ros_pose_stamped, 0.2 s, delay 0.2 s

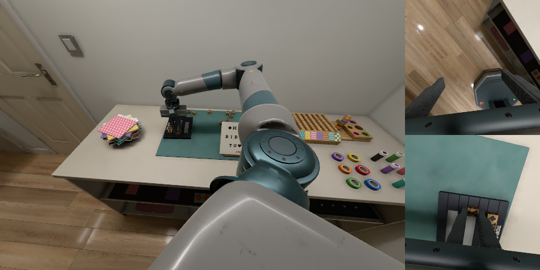R 547 -451 38, 0 0 -100, 83 56 0, 23. L 579 218 263, 0 0 -100, 0 -100 0, 128. Base. Head -55 46. Camera 102 -67 592, 40 -57 -72, -82 -57 0
right_pose: {position: {x: 0.5473, y: -0.4505, z: 0.0383}, orientation: {x: 0.469, y: 0.883, z: 0.001, w: 0.002}}
right_gripper: {position: 0.0230}
left_pose: {position: {x: 0.5790, y: 0.2183, z: 0.2628}, orientation: {x: -1.000, y: -0.001, z: 0.001, w: 0.000}}
left_gripper: {position: 0.1280}
base: {forward: 0.0000, left: 0.0000, turn_left: 0.000}
head: {pan: -0.961, tilt: 0.799}

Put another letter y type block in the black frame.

right_pose: {position: {x: 0.5463, y: -0.4493, z: 0.0349}, orientation: {x: 0.468, y: 0.884, z: 0.001, w: 0.002}}
right_gripper: {position: 0.0172}
left_pose: {position: {x: 0.5789, y: 0.2184, z: 0.2628}, orientation: {x: -1.000, y: -0.001, z: 0.000, w: 0.000}}
